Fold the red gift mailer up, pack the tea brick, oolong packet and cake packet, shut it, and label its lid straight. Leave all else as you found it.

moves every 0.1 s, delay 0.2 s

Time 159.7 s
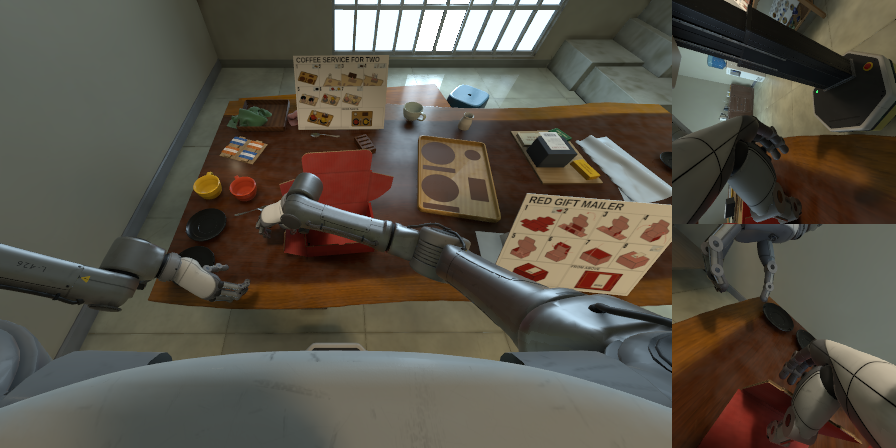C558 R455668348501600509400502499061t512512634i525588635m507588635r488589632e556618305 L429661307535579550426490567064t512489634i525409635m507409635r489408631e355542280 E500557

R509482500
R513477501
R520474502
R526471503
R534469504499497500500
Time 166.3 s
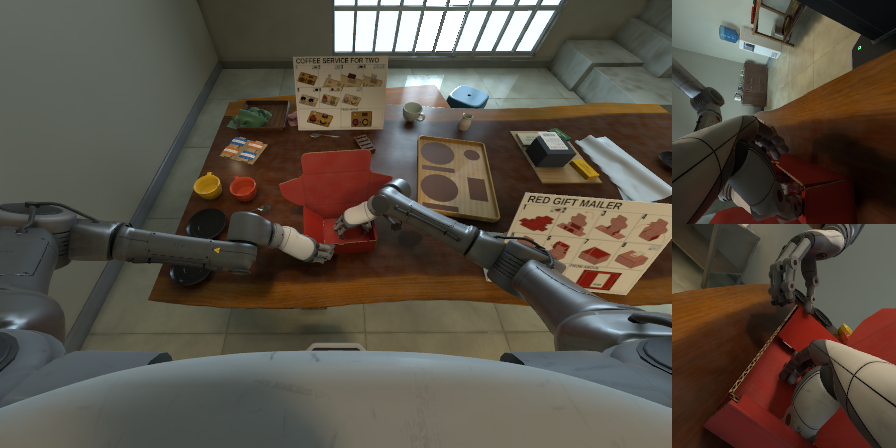C557 R515684357498600507401499490060t512512634i525587636m506588635r488589632e597617296 L485666335535575555417498556063t512488635i525409635m507409635r489408631e375586298 E500557

Lt500501499
Lt500502499
R499507498t500499499 Lt500503499
R494506498
R487505497 Lt499504500
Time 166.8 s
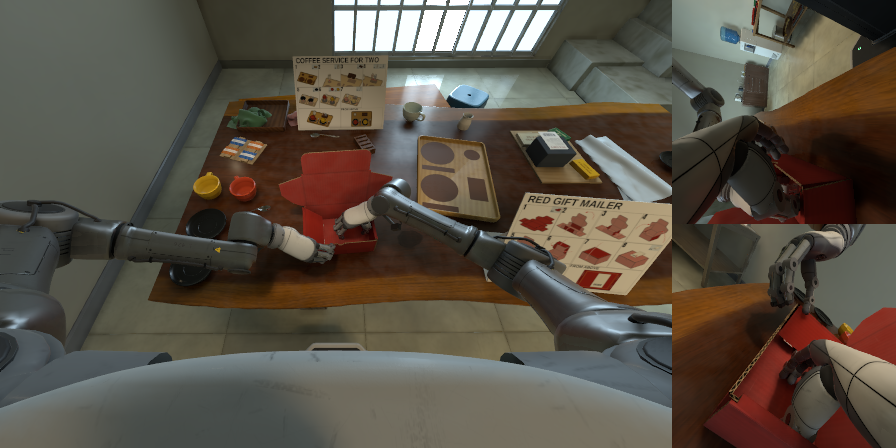C558 R515684357499600507401499490060t512513634i525588635m506588635r488589632e597617295 L485666335536575555417499556061t513486634i525409635m507409635r489408631e375586298 E500557

R482505496
R478504496t500501500
R477504496i501512501 Lt500502500
R479504496 Lt500501500
R482505496i501509500
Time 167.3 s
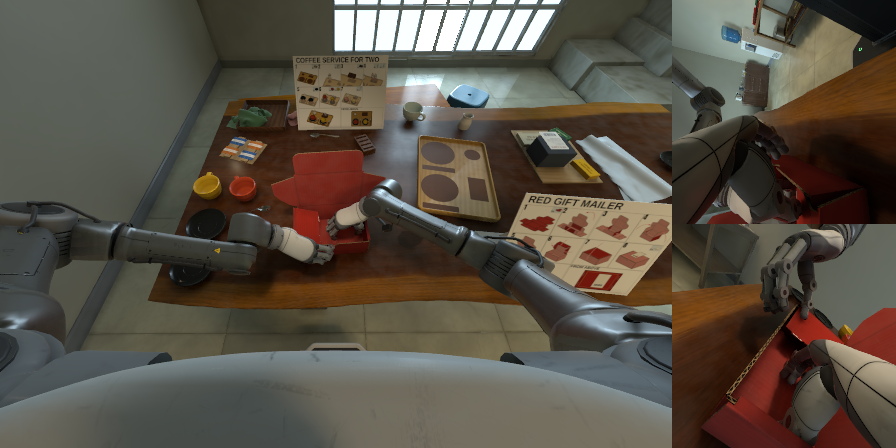C558 R507684356498600507401499490062t512512633i525591635m506588635r488589632e593618296 L485667335536576554417499556065t512490634i525409635m507409635r489408631e375586297 E500557

R485505496i501506500
R486505497i501506500 Lt500499500
R487505497i501505500
R489505497
R491505497i501507500
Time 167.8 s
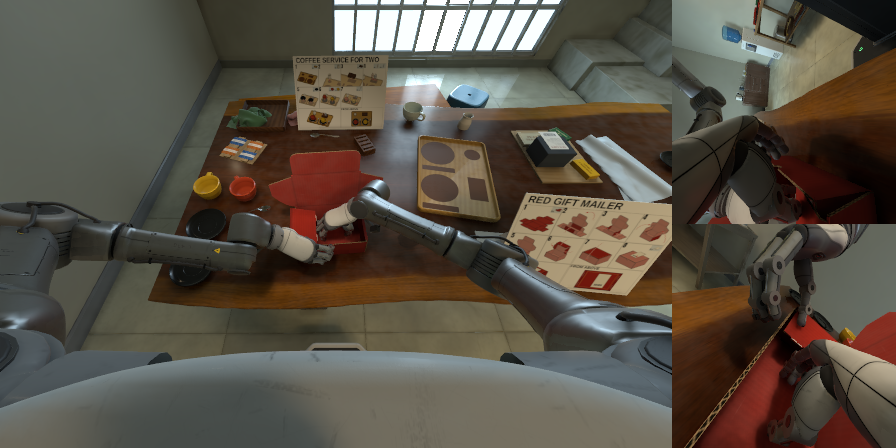C558 R499684355498600507401499490061t512513633i525590636m506588635r488589632e587619297 L485667335536576554417500556066t512491634i525409635m507409635r489408631e375586297 E500557

R495505498 Lt500499501
hold
Lt500499501
Lt500499500
Ri500506500 L500498500
L500494500
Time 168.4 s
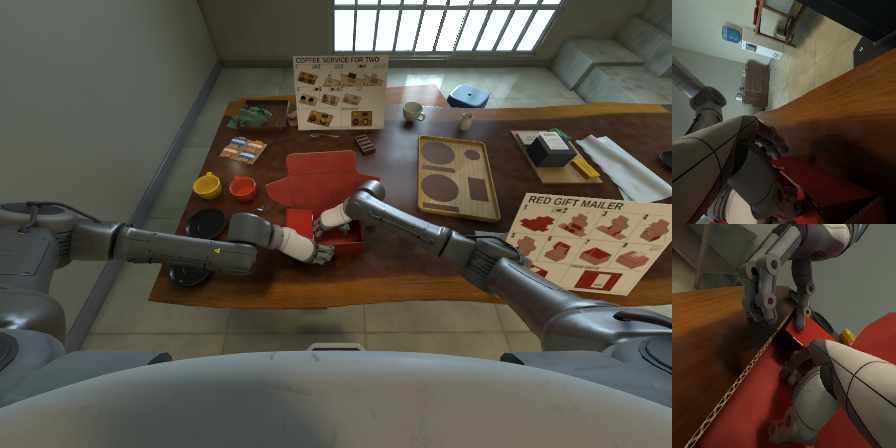C558 R496684355498600507401499490060t512513633i525590636m506588635r488589632e584620298 L485667335536576554417500556065t512490635i525409635m507409635r489408631e375586297 E500557

L500490499
Ri500505500 L500486499
L499482498
L497477495
L494477490
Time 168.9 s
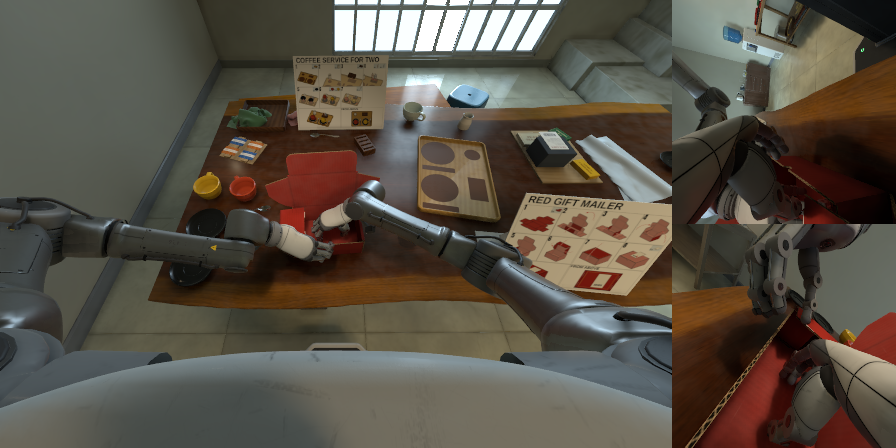C558 R496684355498600507401499490060t512513633i525590635m506588635r488589632e584620298 L485662334536576554417500556064t512489634i525409635m507409635r489408631e374584297 E500557

Ri500504500 L488485482
L481494475
L476500470
R501503499t500501501i500503501 L472504471
R502498499 L466510478500501501500
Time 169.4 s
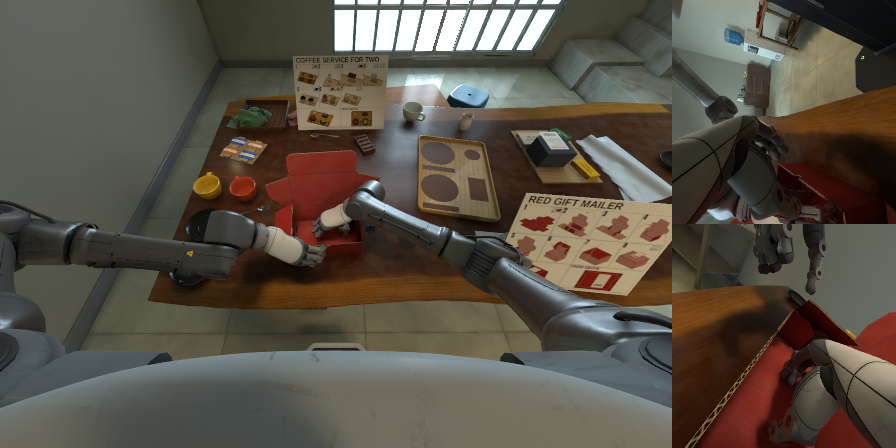C558 R496684354498600507401499490061t512513633i525590635m506588635r488589632e584620298 L478654326536576554417500556064t512489634i525409635m507409635r489408631e367578291 E500557

R506495499 L463517487500502503500
R514495501i500501500 L463524493500502504500
R520497501i500497499 L464529497500502504500
R518499500500501500500i500496499 L466531500500502503500
R514503500 L472527502500502503500
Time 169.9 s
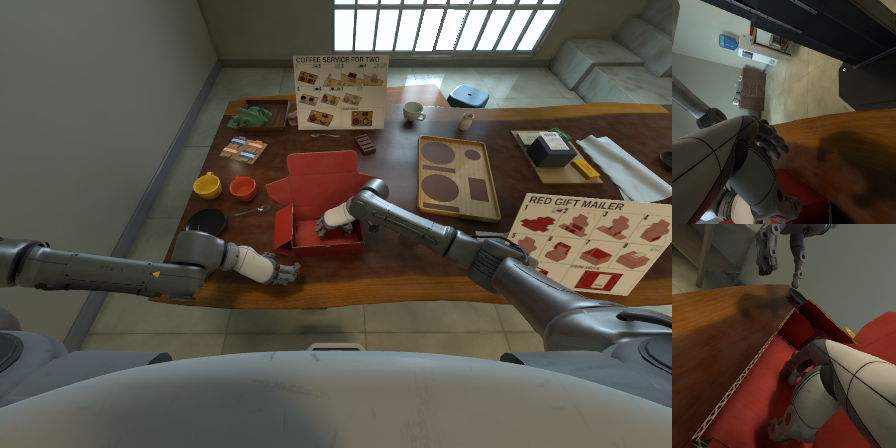C558 R501683355500600507401500490061t512514634i525592636m506588635r488589632e587619297 L460663317535577554418497558064t512489634i525409635m507409635r489408631e359571280 E500557

R507509500 L485515501
R502510500
R502508499
R502508499
Ri500501501
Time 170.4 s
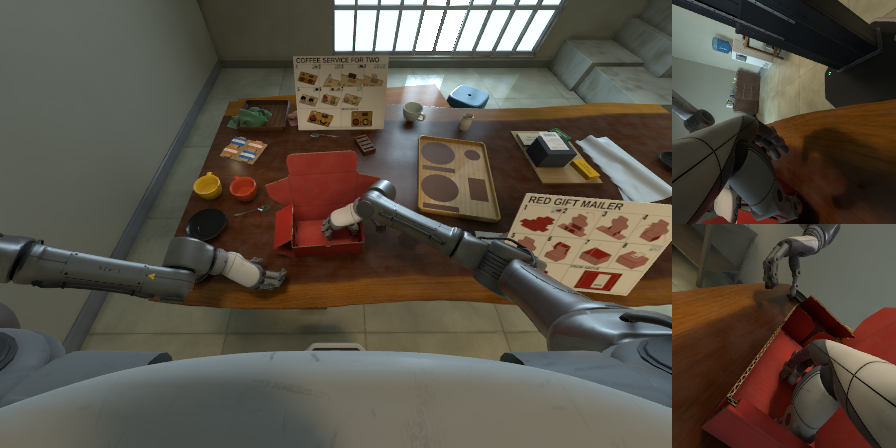C558 R505684356499600507400500491059t512513634i525588635m506588635r488589632e590619297 L450672318534578553420494559064t512489634i525409635m507409635r489408631e359568283 E500557

Rt500500499
hold
Ri499501501 L501499500
hold
L501500500
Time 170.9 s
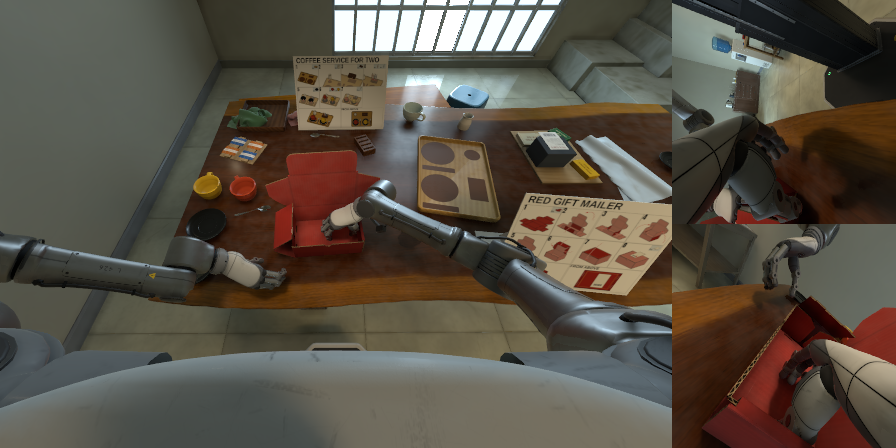C558 R504684356498600507400499491059t512513633i525588635m506588635r488589632e590619297 L450672318533578553420494559064t512489634i525409635m507409635r489408631e359568283 E500557

Ri499502501 L501500500
R502508499
Rt500501501 L501499500
Ri500503501 L501500501
L504506510
L508513522
Rt500501500 L511514526500499499500
L513510524
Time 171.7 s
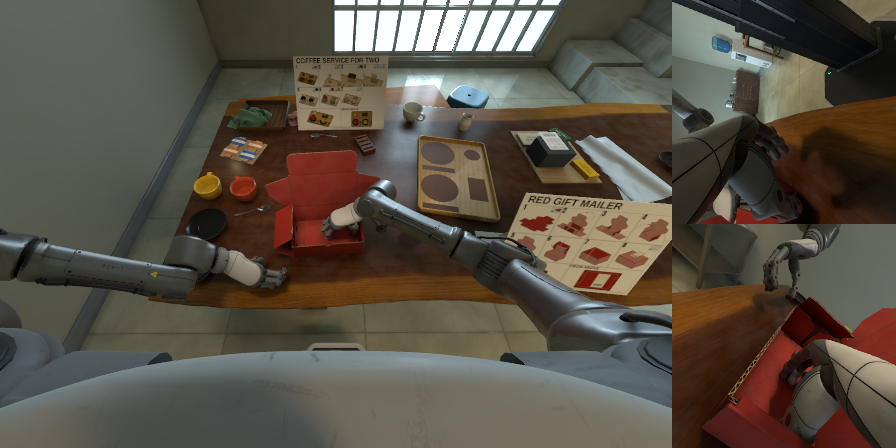C557 R505684356498600507400499490059t512513634i525587635m506588635r488589632e590619297 L451673320533578553420494559064t512489634i525409635m507409635r489408631e360569285 E500557

L514503517
Ri499503501 L516496512
L517491507
Ri499504501 L518486504
L519485502500500499500
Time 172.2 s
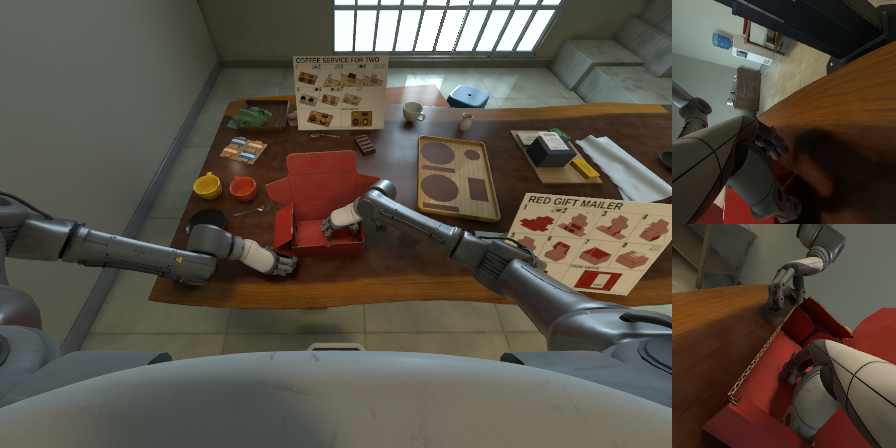C558 R504684356498600506400499491059t512514634i525588636m506588635r488589632e590619297 L457677331534578553419495559064t512489634i525409635m507409635r489408631e367573294 E500557

L520486502500499498500t500500499
L520489502500498497500
L520490502500498496500
L515489502500498496500
Ri500505500 L508486503
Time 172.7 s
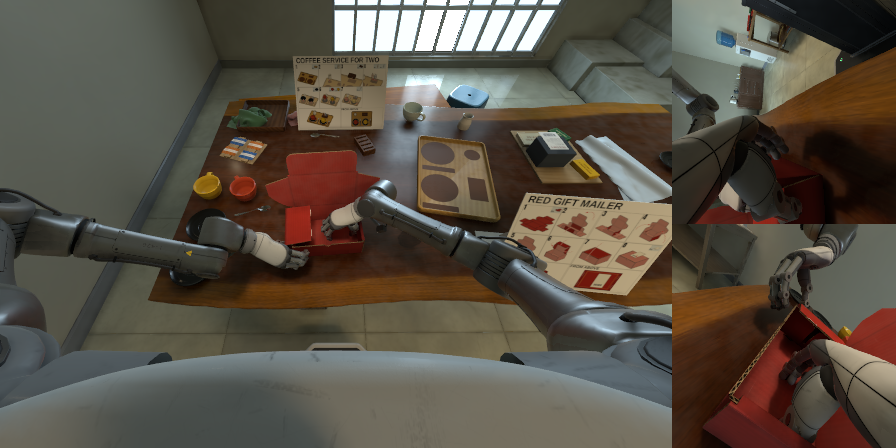C558 R504684356498600506400498490058t513514634i525588636m506588635r488589632e590619297 L467671333535577554418497557064t512490634i525409635m507409635r489408631e368575295 E500557

L503490502
L502495501
Rt500499500
Ri499505500 Lt500498501
hold
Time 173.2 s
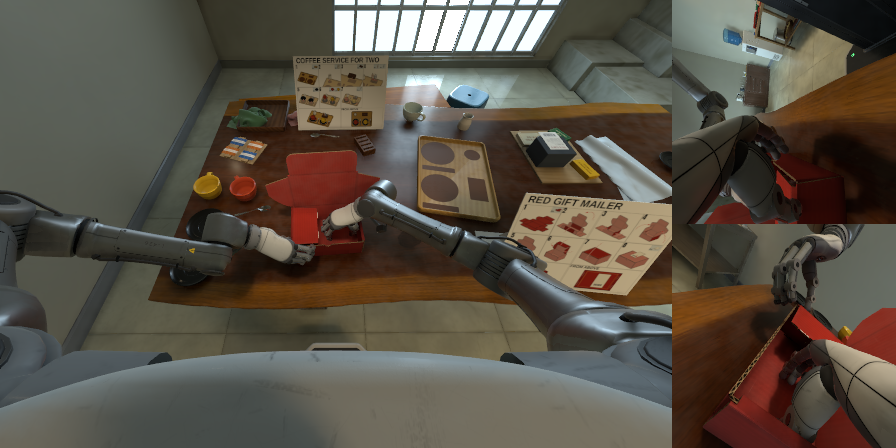C558 R505684356498600507400499490058t513514634i525588636m506588635r488589632e590619297 L471666334536576554417500556065t512490633i525409635m507409635r489408631e368575295 E500557

hold
L502498500
L504497500
L505498500
L506500500
L505502500t500498500
L504503500
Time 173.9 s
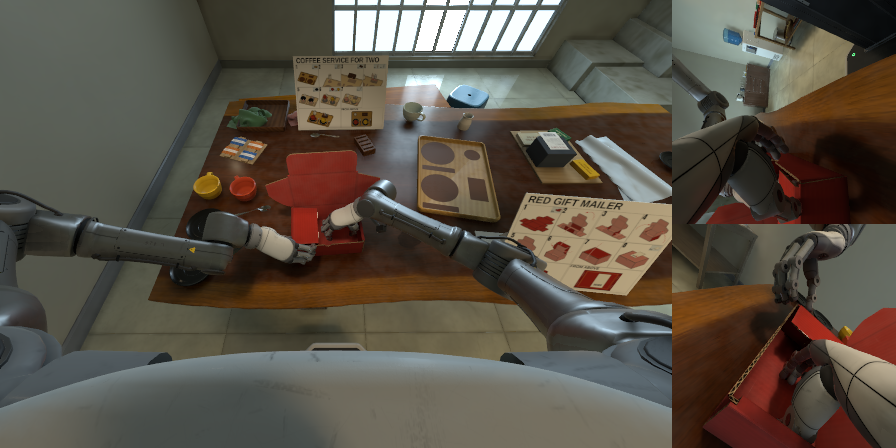C558 R505684356498600507400499490059t513514634i525588635m506588635r488589632e590619297 L472665334536576554417500556065t512490634i525409635m507409635r489408631e368575295 E500557

L504505500t501496500
L504506500t501495500
Lt501493500
Lt501492500
Rt500499500i500506501 Lt501491500
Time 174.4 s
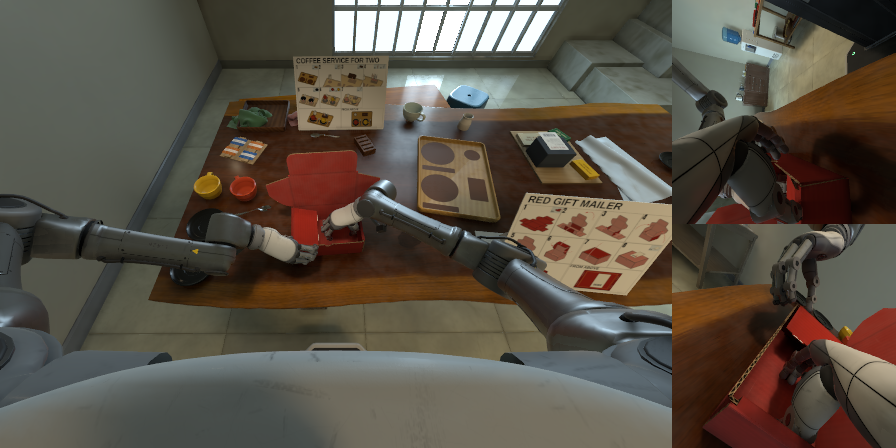C557 R505684356498600507400499490059t513514634i525588635m506588635r488589632e590619297 L473666334536575555417499556068t511494634i525409635m507409635r489408631e369578295 E500557

Lt502490500
hold
L503502500t502489500
L503500500
Ri500507500 L503499500t502488501
L504499500
L505500500t502488501
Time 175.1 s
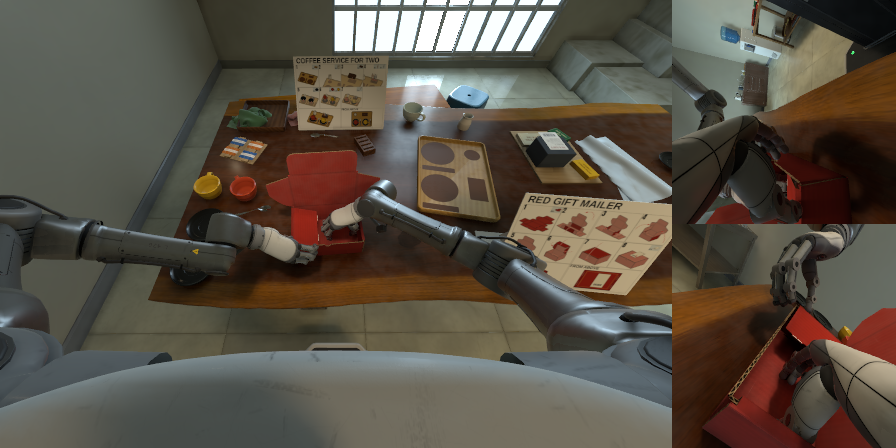C557 R505684356498600507400499490059t512513634i525588636m506588635r488589632e590619297 L473665334535576555417499555067t512492633i525409635m507409635r489408631e369578295 E500557

L506501500
L505502500t502488500
L505503500
L505506500
Ri500507501 L504507500t502487499
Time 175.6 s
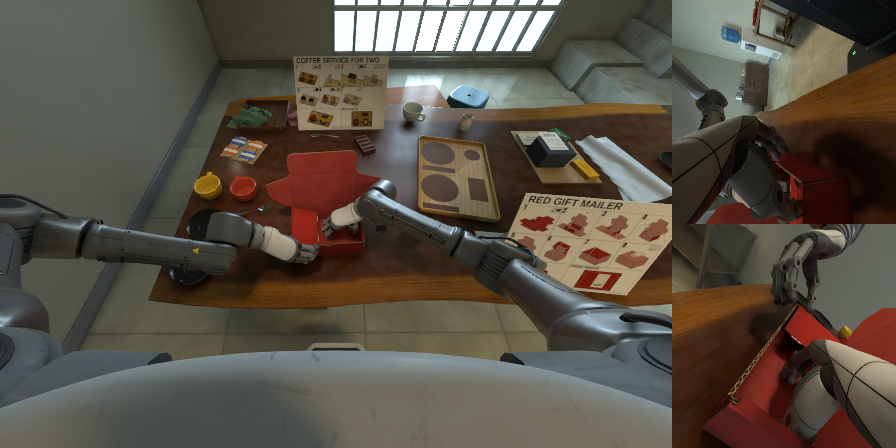C557 R505684356498600507400499490059t512513634i525588635m506588635r488589632e591619297 L474665335535576555417499555066t512491634i525409635m507409635r489408631e369577295 E500557

L504507500
L504507500t502486499
Rt500499500 Lt502485499
Ri500508500
Rt500501500i500502500m500498500r500498500 Lt503484500
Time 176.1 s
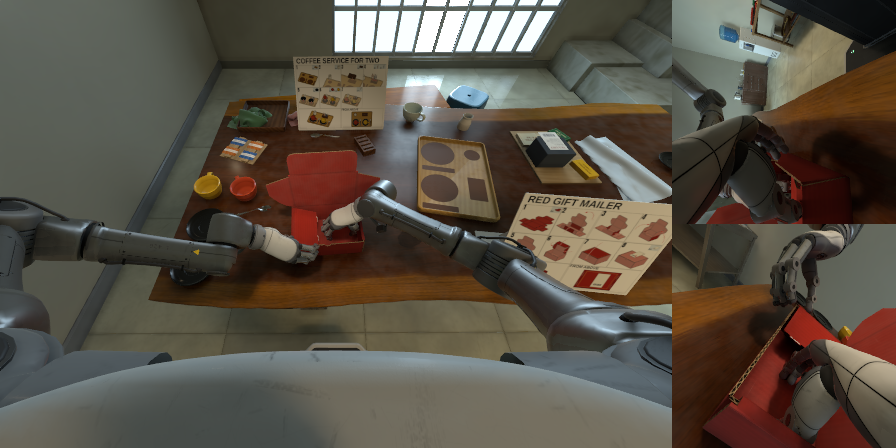C557 R505684356498600507400499490059t512513634i525588635m506588635r488589632e590619297 L474665335535575556417498555067t512492634i525409635m507409635r489408631e369579295 E500557

R501507499t501505500i500497500m500495500r500496500 L503506500
R501506499t501513499i500493500m500497500 L502506500t503483500
R501504499t502528495i499485498m500494498
R502502499t503534492i499479497m500491498 Lt503484500
R503498499t499493501i500498500m500500501r500499500
R502494499
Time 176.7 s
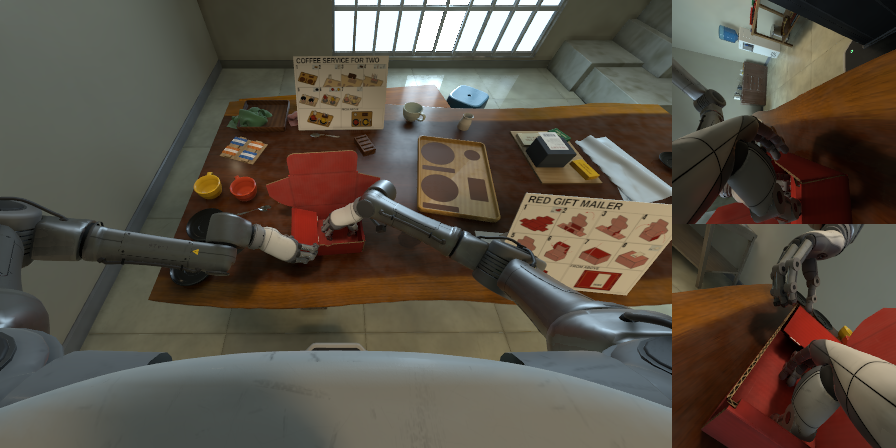C558 R504684356498600507400499491044t515525633i525586635m506584635r488585632e590619297 L473665335535575556417497555064t512489634i525409635m507409635r489408631e369578294 E500557

R499489500
R500492500
hold
hold
L501499500500500500500t502486499
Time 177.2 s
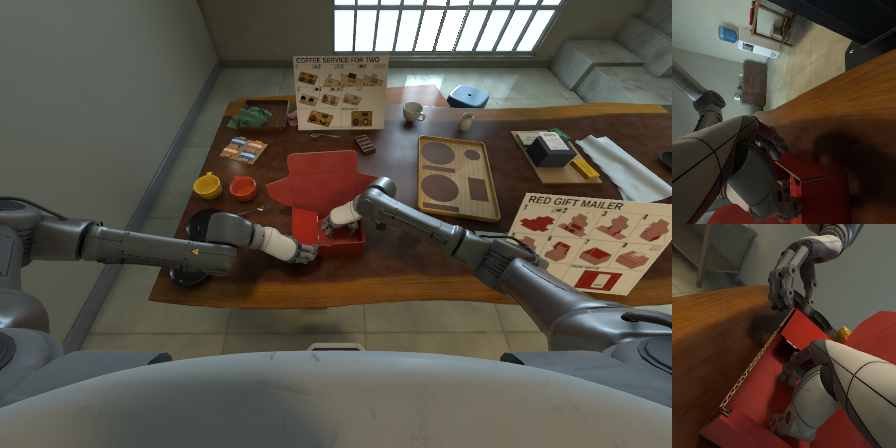C558 R505681355500600507400500491048t513519634i525583635m506584636r488584632e591618297 L473665335535575556417497555063t512488634i525409635m507409635r489408631e369578294 E500557

Lt502487499
L502501499
Lt500501500
Lt499504501
Lt499506501
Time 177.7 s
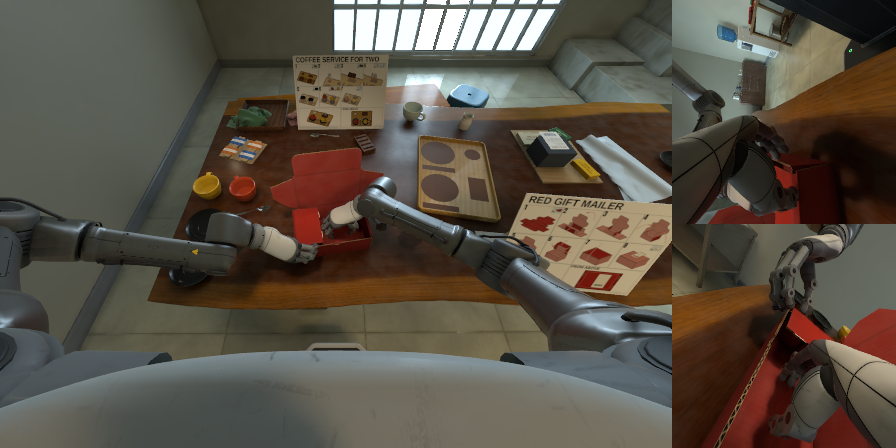C558 R505681355500600507400500491049t513519634i525583635m506584636r488584632e591618296 L473665334534575557417497555051t514476633i525409635m507409635r489408631e368578293 E500557

Lt499507501
R500497499 L501503498499501499500t499508500
R499495498500500501500 L502506497497501499500t499507500
L502505498t499506500
R500499499 L501502499499500499500
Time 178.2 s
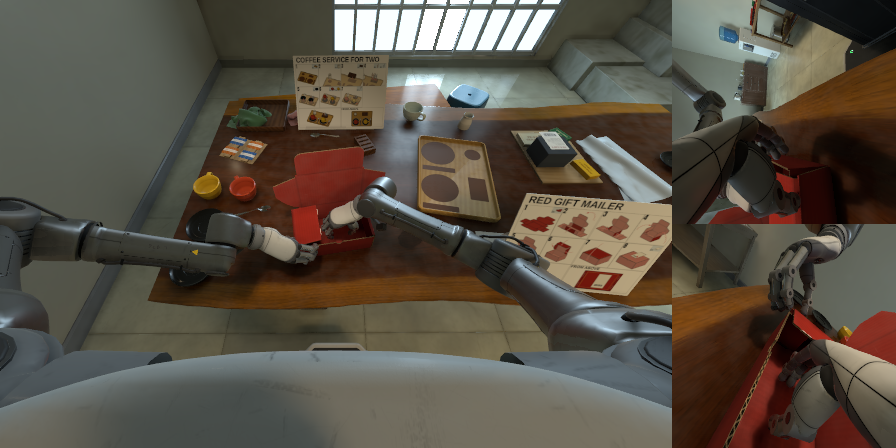C558 R504681355500600507400500491049t513519634i525583635m506584636r488584632e591618296 L473666334536575556417498556059t513485634i525409635m507409635r489408631e369578293 E500557

Lt500502500
Lt500499500
L501500499
hold
R506500502500499500500
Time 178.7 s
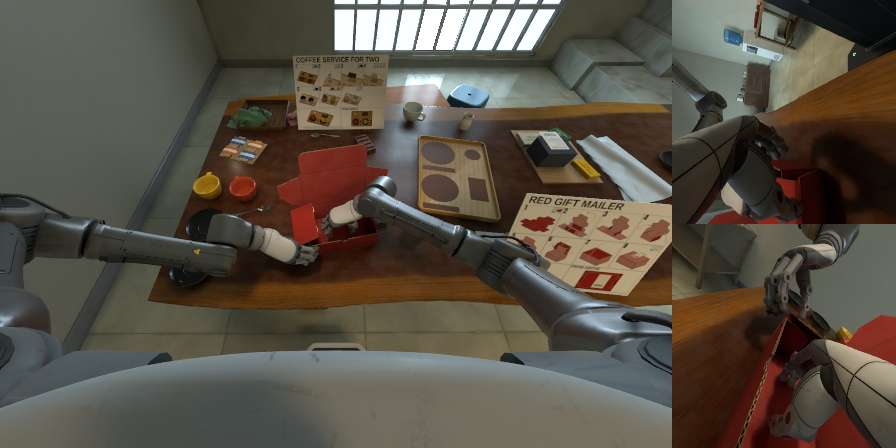C558 R504680355499600507400500491049t513519634i525583635m506584636r488584632e592618296 L474667334537576554417500556065t512490634i525409635m507409635r489408631e370578294 E500557

R515501508500496500500
R521502512501493500500
R522503512501492500500
R521504509500493500500
R518506507 Lt500498499
R513508504 L500503497
